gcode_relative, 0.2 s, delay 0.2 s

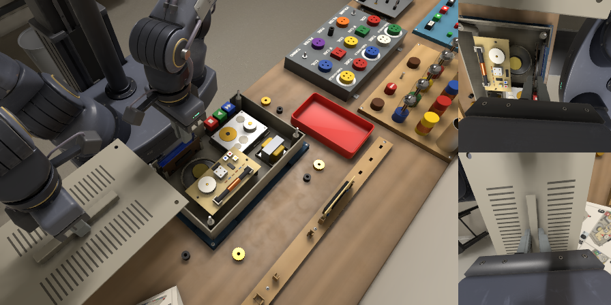R 345 -304 149, 0 0 -100, 100 -1 0, 15. L 313 -51 100, 0 1 -100, -100 1 0, 9. Base. Camera 664 -270 639, -39 39 -84, 74 67 -3

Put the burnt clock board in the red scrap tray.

T1 G91 G1 X0.0 Y0.0 Z0.0 A0.0 B0.0 C0.0 S0.0
T2 G91 G1 X-0.2 Y-1.1 Z-7.5 A0.0 B0.0 C0.0 S9.3
